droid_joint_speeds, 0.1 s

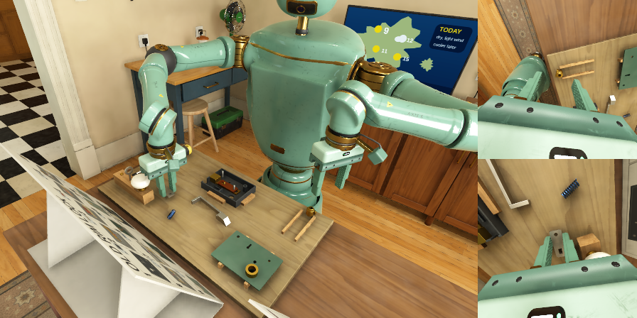R joints 105 16 -106 72 -109 92 -55, 573 -89 36, -1 1 -100, 99 -13 -1, 21. L joints 101 67 -80 130 137 -120 -13, 382 275 127, 0 0 -100, 89 -45 0, 60. Torso joints 232. Base. Camera 938 426 551, -66 -50 -56, -62 78 4

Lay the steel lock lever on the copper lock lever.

[0.22, 0.02, 0.05, 0.18, 0.05, 0.19, 0.06, 1.00, 0.00, 0.00, 0.00, 0.00, 0.00, 0.00, 0.00, 0.46, 0.000, 0.000, 0.000, 0.00]
